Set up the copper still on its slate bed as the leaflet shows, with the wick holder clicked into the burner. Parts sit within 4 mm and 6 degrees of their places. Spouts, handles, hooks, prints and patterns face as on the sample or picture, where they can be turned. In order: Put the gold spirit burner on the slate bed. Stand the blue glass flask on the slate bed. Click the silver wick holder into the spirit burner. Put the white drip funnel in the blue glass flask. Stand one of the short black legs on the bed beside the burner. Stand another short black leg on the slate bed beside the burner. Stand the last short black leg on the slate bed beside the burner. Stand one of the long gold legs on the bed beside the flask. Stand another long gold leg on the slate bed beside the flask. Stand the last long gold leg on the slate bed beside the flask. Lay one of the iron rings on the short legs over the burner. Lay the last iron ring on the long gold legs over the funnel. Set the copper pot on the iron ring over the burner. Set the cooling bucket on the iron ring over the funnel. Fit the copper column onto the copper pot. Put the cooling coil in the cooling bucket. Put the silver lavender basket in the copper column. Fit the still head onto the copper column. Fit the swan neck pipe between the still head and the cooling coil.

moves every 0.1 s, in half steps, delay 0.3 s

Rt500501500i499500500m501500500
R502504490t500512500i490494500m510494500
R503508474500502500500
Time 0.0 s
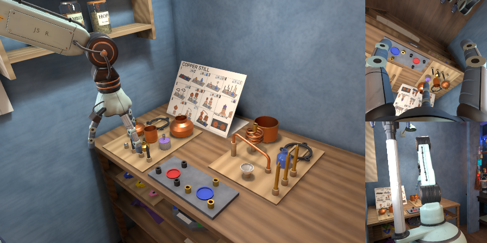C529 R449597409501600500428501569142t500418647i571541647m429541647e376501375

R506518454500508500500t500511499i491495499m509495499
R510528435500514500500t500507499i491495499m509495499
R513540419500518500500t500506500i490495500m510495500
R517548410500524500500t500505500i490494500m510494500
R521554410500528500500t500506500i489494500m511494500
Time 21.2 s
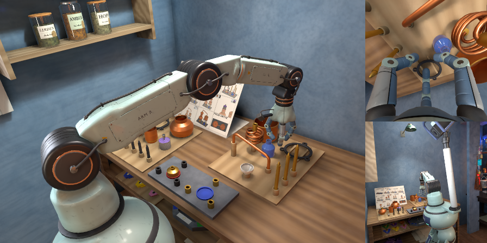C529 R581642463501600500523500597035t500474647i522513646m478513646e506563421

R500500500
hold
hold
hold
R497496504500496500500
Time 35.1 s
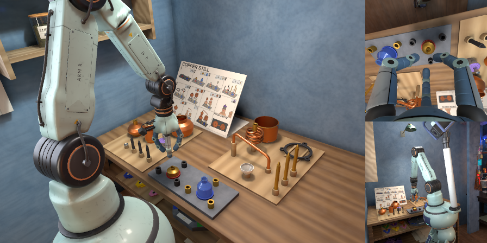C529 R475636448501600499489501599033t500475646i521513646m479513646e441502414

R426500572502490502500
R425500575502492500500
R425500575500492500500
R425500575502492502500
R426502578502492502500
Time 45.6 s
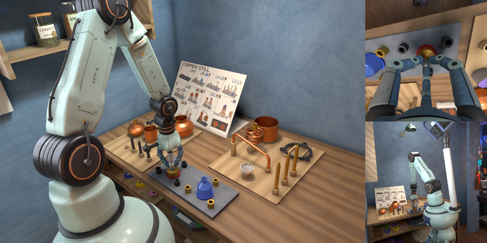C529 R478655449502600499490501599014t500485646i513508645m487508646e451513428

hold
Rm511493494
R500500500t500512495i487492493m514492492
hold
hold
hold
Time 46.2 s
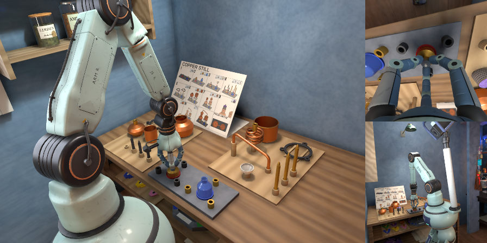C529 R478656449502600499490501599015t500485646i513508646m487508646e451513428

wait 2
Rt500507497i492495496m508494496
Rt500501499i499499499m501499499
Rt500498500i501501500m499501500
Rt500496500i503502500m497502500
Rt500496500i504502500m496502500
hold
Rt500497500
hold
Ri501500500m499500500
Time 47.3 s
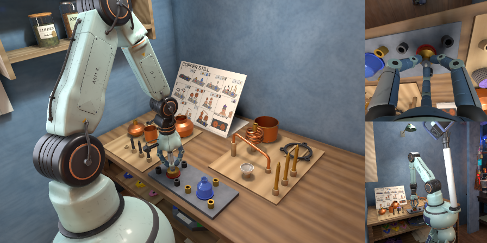C529 R478656449502600499490501599021t500481647i515510646m484510646e451513428

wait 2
R500484500t500490500i509505500m491505500
R504468499t500483500i516509500m485508500
R523460496500504500500i514508501
R550464495500508500500
R576478494500516500500
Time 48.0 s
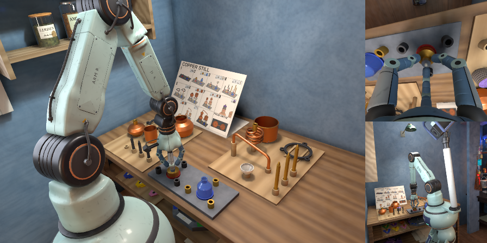C529 R478655449502600499490501599030t500476647i519511646m480512646e450513427

R597490492500524500500i502501500
R603498491500530500500
R604498489502532500500
R602498489502534500500
R604498489500536500500
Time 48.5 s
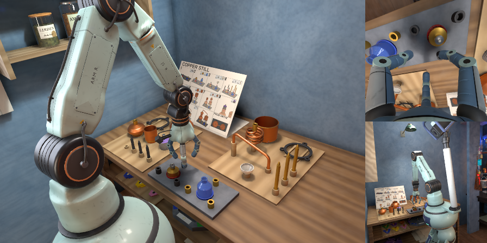C529 R493647448502600499501501600061t500461647i533519647m467519646e456511421

R601500491500534500500
R600500490500532498500
R598500490500528498500
R594500489500524500500
R579504492500516500500
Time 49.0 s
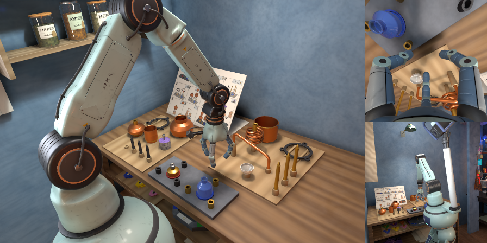C529 R522647445500600500532500595061t500461647i534520647m467519646e473517419

R560508495500510498500
R538512495
R521514498
R510510500
hold
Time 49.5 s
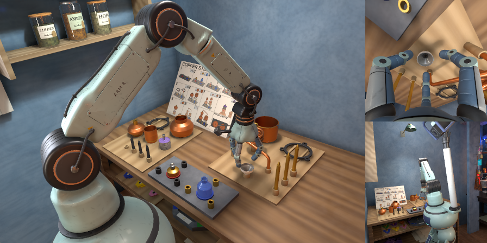C529 R544647442500600500550500586061t500461647i534520647m467519646e486526417

hold
hold
hold
R500516500
R500534500502500500500
R500540500
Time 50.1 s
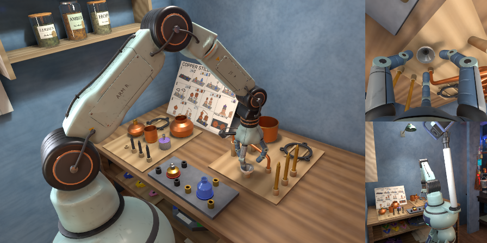C529 R547649442500600500550500586061t500461647i534520647m467519646e488528417

R500532498
R500520500
R500508500500502498500
hold
R500498500500500500500
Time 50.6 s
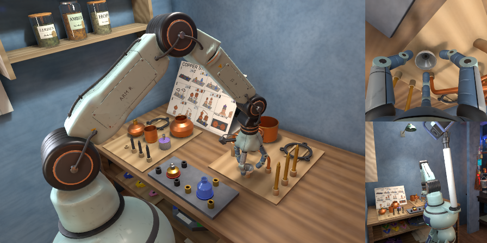C529 R547656442500600501550499586061t500461647i534520647m467519646e491532418

R500498500
R500500500t500505500i496497500m504498500
hold
Rt500505500i495497500m504498500
Rt500505500i495498500m504498500
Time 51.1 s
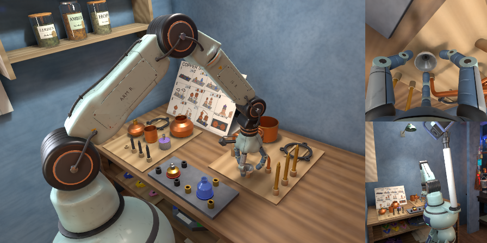C529 R547657442501600501551499586061t500461647i534520647m467519646e491532418

Rt500505500i495498500m503498500
Rt500505500i495497500m503498500
Rt500505500i496497500m503498500
Rt500499500i498499500m503498500
Rt500501499m500499500
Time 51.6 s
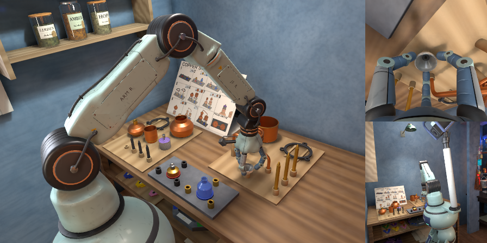C529 R547657442501600501551499586047t500469647i527516647m472516646e491533418

Rt500505499i494496498m504498499
Rt500509497i490494496m508496497
Rt500510497i488493495m511494496
hold
hold
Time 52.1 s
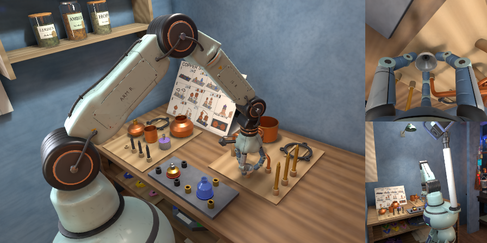C529 R547657442501600501551499586044t500470647i526515647m473515646e491533418

R500482500i489493496
R496462497500498500500
R476450487500492500500
R451446477500482500500
R433450465500472500500
R424454459500466500500
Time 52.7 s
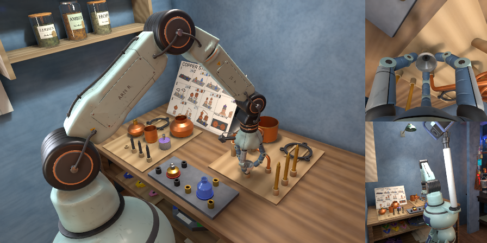C529 R546652441501600501550499587041t500472646i524515646m474515646e490530417

R425460457500464500500
R424462459500462500500
R424468459500462502500
R422474461500466502500
R427482464500474500500
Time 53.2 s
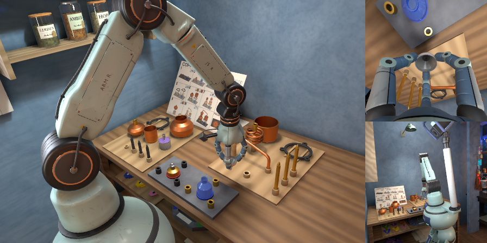C529 R528640431502600502523498597041t500472646i524515646m474515646e475514411

R436492470500482502500
R457502480500490502500
R474510489
R489510496
hold
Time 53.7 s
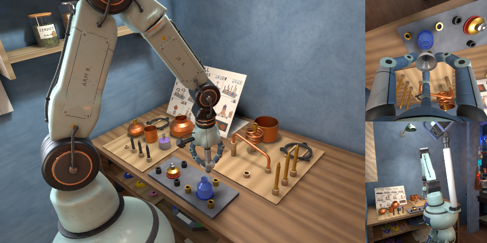C529 R509635422501600502499498600041t500472646i524515646m474515646e460503404

hold
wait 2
R500502498i490492496
R499504496
R499508496
R498510498500500498500
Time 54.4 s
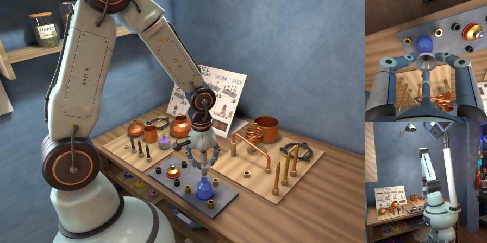C529 R507636421501600502498498600041t500472646i524515646m474515646e459503404

R500510498
R500508500
R500508500
R500510500
R500510500
